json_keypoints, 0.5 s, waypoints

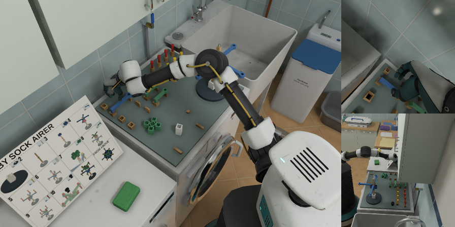R 557 -613 964, -2 -1 -100, 77 -64 -1, 30, tips 15 24 125, 24 69 125, 6 70 125, -10 40 66, -21 39 59. Base. Camera 410 240 1901, -7 -61 -79, -99 12 0
{"arm": {"points": [559.9, -611.8, 1083.7, 537.9, -597.1, 963.9, 576.7, -629.2, 963.4], "thumb": [14.9, 24.0, 124.5], "index": [23.8, 69.2, 125.0], "middle": [6.4, 69.6, 125.2], "ring": [-9.5, 40.3, 65.5], "little": [-21.4, 38.8, 59.4]}, "base": [0.0, 0.0, 0.000]}

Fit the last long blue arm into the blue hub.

{"arm": {"points": [560.0, -616.3, 1025.1, 541.9, -597.7, 905.3, 577.2, -633.5, 905.0], "thumb": [14.8, 23.5, 124.0], "index": [23.8, 68.6, 125.0], "middle": [6.4, 70.4, 125.1], "ring": [-9.7, 40.0, 65.1], "little": [-20.6, 38.8, 58.8]}, "base": [0.1, 0.1, 0.000]}
